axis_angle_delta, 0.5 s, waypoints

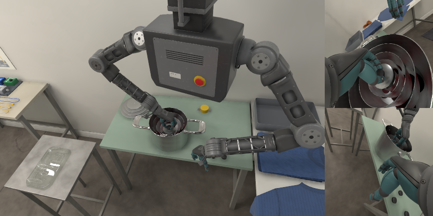R -141 -95 151, -7 -15 -99, 46 87 -17, 79, tips 15 0 124, 21 93 125, 4 94 126, -12 94 122. L 36 190 115, 2 -2 -100, -26 97 -2, 23, tips 16 -28 124, 24 -65 125, 6 -67 125, -11 -44 56. Base. Camera -692 -292 1171, 58 40 -71, 47 -87 -11

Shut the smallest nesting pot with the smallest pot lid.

right position: 0.0 0.0 0.0; gripper: 7.9; thumb: 0.0 0.0 0.0; index: 0.0 0.0 0.0; middle: 0.0 0.0 0.0; ring: 0.0 0.0 0.0
left position: -0.1 0.2 -1.8; rotation: 0.34 -0.94 -0.03 1.0; gripper: 0.8; thumb: 0.1 -2.8 -1.1; index: -0.2 1.3 -0.4; middle: 0.0 1.6 -0.7; ring: 0.0 0.0 0.0
